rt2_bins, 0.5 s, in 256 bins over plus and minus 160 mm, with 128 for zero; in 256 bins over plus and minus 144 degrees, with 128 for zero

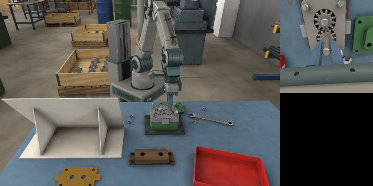R 435 -245 129, 0 0 -100, -66 75 0, 16. Base. Camera 837 -902 635, -57 64 -51, 75 66 -1

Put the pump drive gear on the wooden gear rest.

0 128 128 146 128 128 128 255 128 128 128
